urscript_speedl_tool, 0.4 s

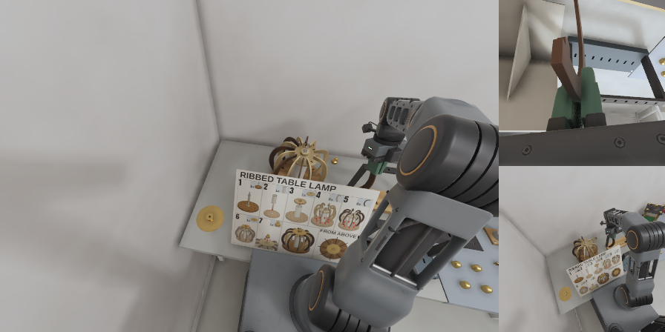R 401 485 370, 7 96 -26, 97 -1 23, 5. Base. Camera 737, 0 79 62, 100 0 0

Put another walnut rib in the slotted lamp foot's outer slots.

speedl(in_tool([0.123, -0.233, 0.010, -0.13, 0.00, -0.43]), a=5)
rq_move(255)
set_base([0.000, 0.000, 0.000])
